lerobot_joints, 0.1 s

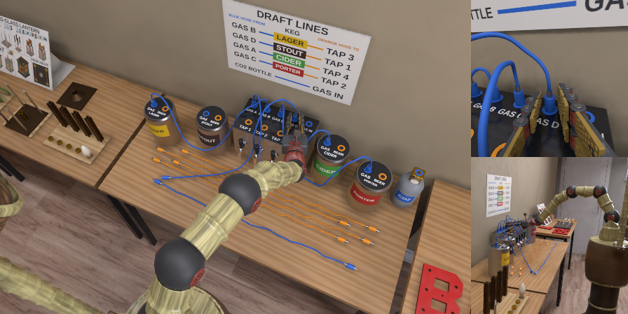R joints 13 33 51 57 137 48 25, 920 -66 1009, 94 30 -18, 31 -95 1, 27. Torso joints 256. Base. Camera -8 -294 2242, 46 26 -85, 41 -91 -6
{"j1.pos": 13.4, "j2.pos": 33.1, "j3.pos": 50.9, "j4.pos": 56.9, "j5.pos": 137.1, "j6.pos": 48.4, "j7.pos": 25.1, "grip.pos": 21, "t1.pos": 256.2, "forward.pos": 0.0, "left.pos": 0.0, "turn_left.pos": 0.0}

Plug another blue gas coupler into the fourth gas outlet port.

{"j1.pos": 13.4, "j2.pos": 33.1, "j3.pos": 50.9, "j4.pos": 56.9, "j5.pos": 137.2, "j6.pos": 48.6, "j7.pos": 25.1, "grip.pos": 21, "t1.pos": 256.2, "forward.pos": 0.2, "left.pos": -0.1, "turn_left.pos": 0.0}
